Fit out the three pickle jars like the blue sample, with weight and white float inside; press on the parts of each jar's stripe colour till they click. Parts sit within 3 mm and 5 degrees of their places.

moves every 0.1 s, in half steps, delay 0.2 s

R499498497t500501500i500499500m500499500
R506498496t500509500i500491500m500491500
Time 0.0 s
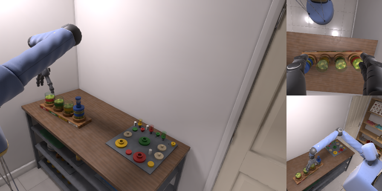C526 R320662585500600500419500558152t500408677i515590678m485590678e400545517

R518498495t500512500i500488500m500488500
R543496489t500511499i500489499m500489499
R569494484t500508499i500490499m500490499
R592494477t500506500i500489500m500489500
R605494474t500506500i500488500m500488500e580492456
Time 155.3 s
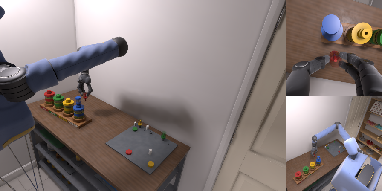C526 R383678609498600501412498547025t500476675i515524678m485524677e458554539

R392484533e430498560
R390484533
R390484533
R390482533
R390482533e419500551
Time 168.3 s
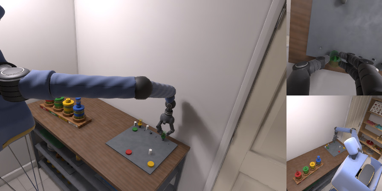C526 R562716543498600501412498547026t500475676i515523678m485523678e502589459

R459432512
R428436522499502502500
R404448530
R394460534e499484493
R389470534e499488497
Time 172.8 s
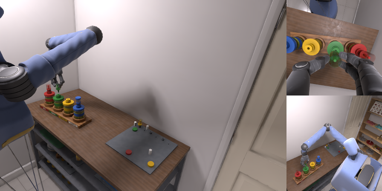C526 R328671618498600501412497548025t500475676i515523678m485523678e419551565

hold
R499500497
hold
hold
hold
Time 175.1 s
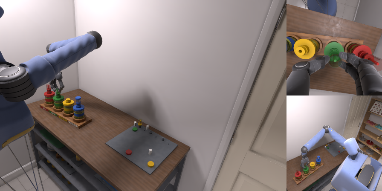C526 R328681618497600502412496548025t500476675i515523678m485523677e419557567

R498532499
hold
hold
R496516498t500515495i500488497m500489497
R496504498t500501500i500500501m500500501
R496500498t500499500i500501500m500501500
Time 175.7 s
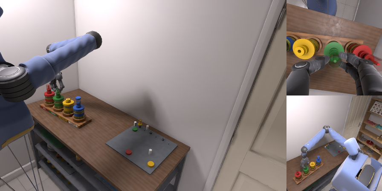C526 R328681618497600502412496548026t500475675i515523677m485523677e419558567

R497500496t500498500i500503500m500503500
R497498496t500498500i500503500m500504500
R497494496t500495500i500507500m500506500
R496484498t500494500i500507500m500506500
R496470498t500496501m500504501
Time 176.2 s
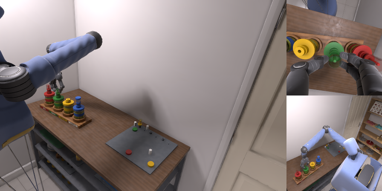C526 R328681618497600502412497548037t500469676i515529678m485529677e419558567

R501448498e503468488
R508434497t500499501i500502501m500502501e511456481
R536440490e531462470
R565458484t500499500i500501500e555476462
R590484478m500501500e574492455
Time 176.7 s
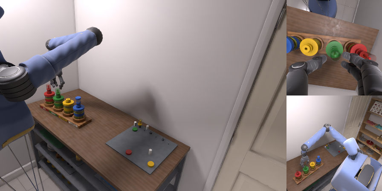C526 R331669617497600502412497548045t500466677i515534678m485532678e422549563

R604500476e583500450
R610514476e584510448
R608518475e583512446
R607518475e576512445
R607516475e575512442
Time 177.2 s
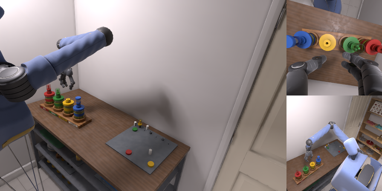C526 R358669612497600502412496548046t500465677i515533678m485533678e443549549

R607516475e569512442
R607516475e568514439
R607516475e564514437
R608516475e560514437
R608518475e556514438
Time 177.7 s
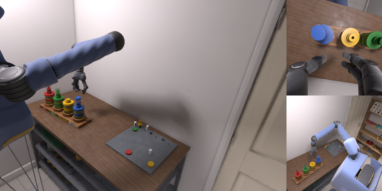C526 R387674606497600502412496548046t500465677i515534678m485533678e462551533

R608516475
R608516475499500497500
R609516474e547514438
R607516475e542512438
R607514475e540514437
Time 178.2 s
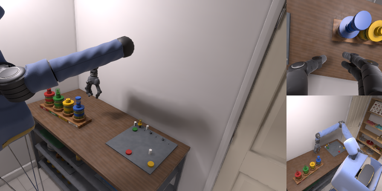C526 R416679600497600501412497547046t500465677i515534678m485533678e477554515

R608516475e536516442
R608516475e532514445
R607516475
R607516475
R608514475e525518452
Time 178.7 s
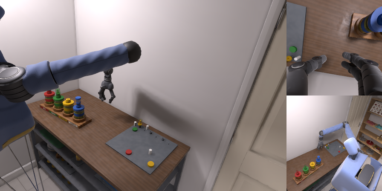C526 R445684594497600501412497548046t500465677i515534678m485533678e486557499

R608516475e520514456
R607516475e519514460
R607516475
R608514475
R608516475499498497500e516532470
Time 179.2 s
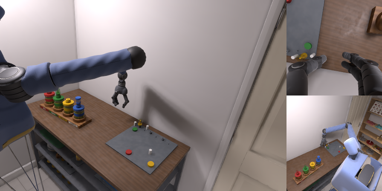C526 R477689587497600501412497548046t500465677i515534678m485533678e492561487

R608516475e517544473
R607520475e514540480
R605528474e509528485
R594538478
R569548484
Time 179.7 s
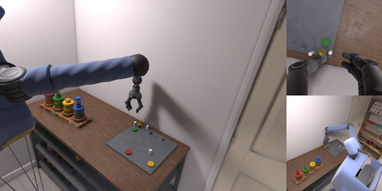C526 R503695582497600501412497547046t500465677i515534678m485533678e496568479

R543554489e508560502
R518546495e506558505
R504530495e503532504
R496510500e499516511
R494502499e499510506
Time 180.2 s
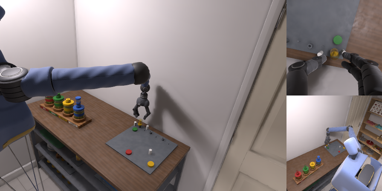C526 R514708579497600501412497547046t500465677i515534678m485533678e497578479

R496498500
hold
hold
hold
hold
hold
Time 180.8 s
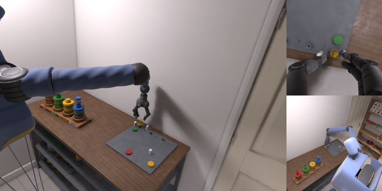C526 R514708579498600501412498547046t500465677i515534678m485533678e497579479

R496494498
R496494500
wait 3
R498506499
R499516502
R499530502500502500500
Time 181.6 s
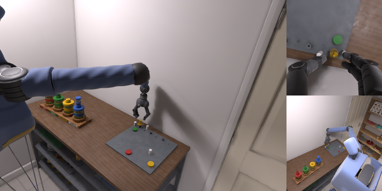C526 R514708580498600501412498547046t500465677i515534678m485533678e497579479

R498538499
R499532497
R496520498
R496508498
R496502498t500504500i500496500m500496500
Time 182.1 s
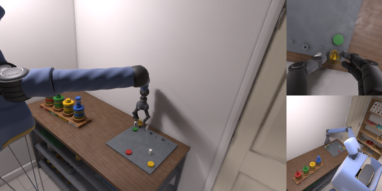C526 R514716580498600501412497548046t500465677i515534678m485533678e497583481

Rt500512500i500488500m500488500
R498500499t500512500m500488500
R498502499t500503499i500498499m500497499
Rt500512495i500492497m500491497
R496502498t500523490i500483494m500483494
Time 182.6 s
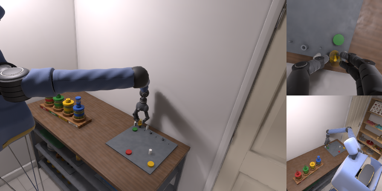C526 R514717580498600501412497548029t500473677i515525678m485525678e497584481

Rt500529487i500478492m500477491
Rt500527488
Rt500527488i500478492
hold
hold
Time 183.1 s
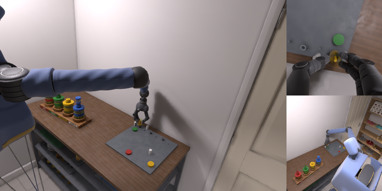C526 R514718580498600501412497548026t500476675i515524677m485524677e497584481

R496488498
R496474498
R496456498
R489442499e498474499
R465434504e498466495
R439430509
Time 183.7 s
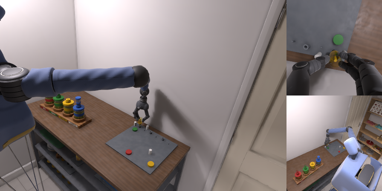C526 R513709580498600501412497548026t500476675i515524677m485524677e498580479

R414438513
R400448515
R393458516e494482513
R391462516499500502500e493484521
R389462515e492484523
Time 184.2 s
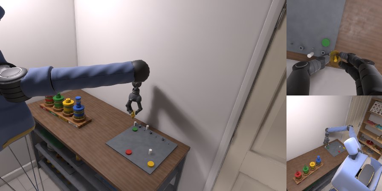C526 R493697583498600501412498548026t500476675i515524677m485524677e497573479

R391462516e491486524
R391464516e489486528
R391464516e488490534
R391464516e488488536
R391464516e483484541
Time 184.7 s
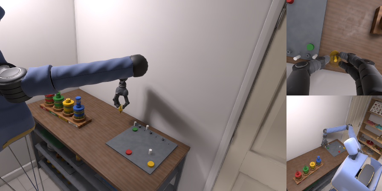C526 R462687587498600501412498548026t500476675i515524677m485524677e494568486

R389464515e480476544
R389462515e473458549
R392462514e467450551
R392464514501498503500e468466549
R392464514e471480548
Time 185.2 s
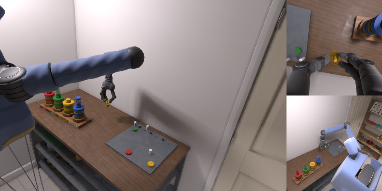C526 R434678591498600501412498548026t500476675i515524677m485524677e487559498

R392464514e468484554
R391464516e464484558
R391466516e462484557
R389468515e460486558
R389470515e454486560
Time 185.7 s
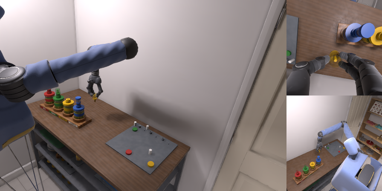C526 R410670594498600502412497547026t500476675i515524677m485524677e477552513

R389474515e451488563
R387478516e439470564
R387486516e428456564
R388492514e431470563
R388502514e437498565
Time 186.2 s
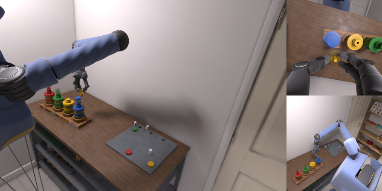C526 R378665598498600501412497547026t500476675i515524677m485524677e461544530

R392514514e440514567
R413528512
R437532508
R466530502
R485520500
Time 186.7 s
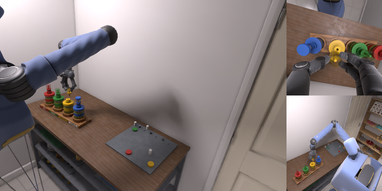C526 R356671601497600501412497547026t500476675i515524677m485524677e446546546

R496510498
R498506499
hold
hold
hold
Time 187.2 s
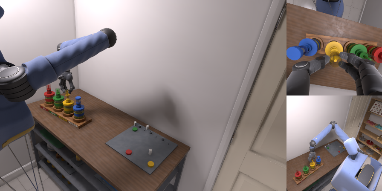C526 R356674601497600501412497547026t500476675i515524677m485524677e445549548

hold
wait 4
R496500498
hold
hold
R498496499
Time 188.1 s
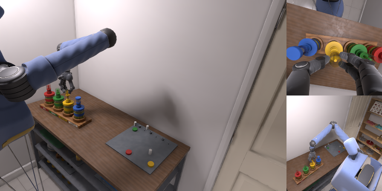C526 R356674601497600501412497547026t500476675i515524677m485524677e445549548

R498498499502500501500
R499502497503500504500
R497510496503500504500
R496518498
R496524498
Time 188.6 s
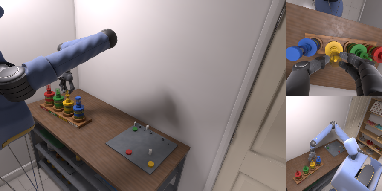C526 R356675601495600503412494547026t500476675i515524677m485524677e447550547

R496524498e499518506
R496520498e500512504
R498516499
R498514499
R498518499t500526489m500477491
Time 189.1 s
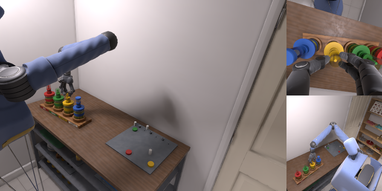C526 R356681601495600503412494547025t500476675i515524677m485524677e447554549

R498524499
R498530499t500527488m500478492
R496532498
hold
hold
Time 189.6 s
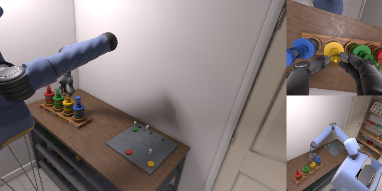C526 R356682601495600504412494547025t500477674i515524676m485524676e447555549

R498516499t500520492i500484495m500483495
R498502499t500507498i500494499m500494499
R496500498t500499500i500501500m500501500
R497500496t500498500i500502500m500502500
R497498496t500498500i500503500m500503500
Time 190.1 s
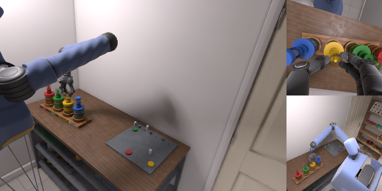C526 R356681601495600503412494547028t500475675i515525677m485525677e447555549

R496494498t500498500i500503500m500503500
R496484498t500498500
R498470499e500478491
R501444498t500497501i500502501m500502501e504462482
R506424496t500500502i500499501m500498501e508454473
